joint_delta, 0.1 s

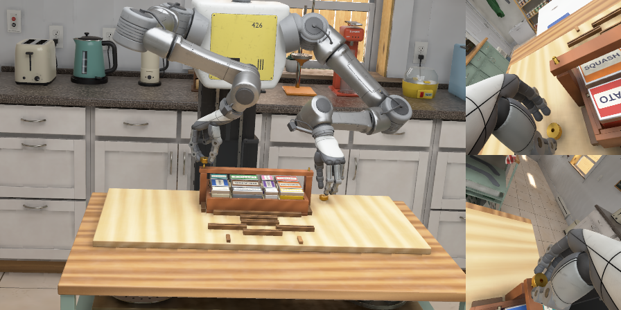R joints 86 42 -92 106 108 -102 -148, 534 -175 152, 0 0 -100, -67 -74 0, 17, tips 16 33 134, 26 67 135, 6 66 135, -11 47 60. L joints 29 46 -61 128 9 -93 86, 525 184 58, 0 0 -100, -98 -21 0, 36, tips 14 -25 134, 26 -77 136, 7 -76 136, -11 -44 71. Torso joints 829. Base. Camera 2474 -485 715, -94 19 -27, 18 98 5

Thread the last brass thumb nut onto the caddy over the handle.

R500500500500500500500485t499518494i499492497m500491496r500500500 Lt500500500i500500500m500500500r500500500 B500500500
